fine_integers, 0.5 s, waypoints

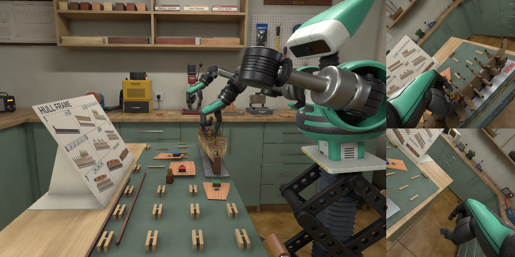R 547 -438 173, 0 0 -100, 96 29 0, 13, tips 15 27 124, 15 66 125, 6 44 74, -10 40 66, -21 39 60. L 455 -87 115, 0 1 -100, -99 12 0, 13, tips 15 -27 124, 15 -67 126, 7 -44 70, -10 -40 64, -21 -40 57. Base. Camera 442 970 335, 8 -98 -19, -100 -8 1
54651,-43810,17290,-18732,-25216,82,1275,1508,2724,12420,1507,6621,12546,607,4378,7406,-975,3995,6576,-2141,3863,5976,45469,-8727,11462,-20821,23432,66,1282,1525,-2731,12421,1515,-6669,12579,664,-4357,7002,-986,-4046,6358,-2138,-3952,5727,0,0,0

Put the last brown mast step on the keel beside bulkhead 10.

55201,-30713,15584,-15728,-27204,92,1300,1519,2702,12423,1478,6666,12546,600,4367,7403,-983,4018,6515,-2119,3862,5979,45309,1417,14846,-21007,23244,18,1240,1534,-2742,12423,1502,-6647,12572,570,-4338,7379,-984,-4042,6581,-2126,-3941,5863,6,16,2
